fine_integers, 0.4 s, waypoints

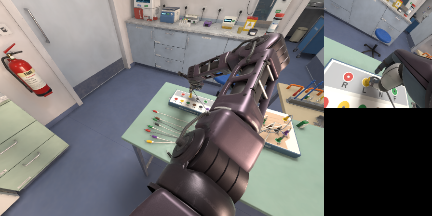R 258 -654 941, 14 -2 -99, -14 -99 0, 8, tips 13 24 105, 13 53 105, 5 36 62, -9 33 55, -18 33 50. Base. Head -56 48. Camera 93 -70 1413, 37 -56 -74, -83 -55 0
25836,-65406,94077,31139,-2233,2221,783,1266,2445,10481,1273,5336,10508,542,3639,6210,-853,3350,5534,-1830,3252,5022,0,0,0,-9856,8304

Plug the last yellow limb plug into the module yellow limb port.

25891,-65450,93820,31139,-2205,2225,0,1266,3145,10381,1388,4743,10522,537,3636,6251,-857,3342,5526,-1791,3254,4949,-18,-5,0,-9850,8305
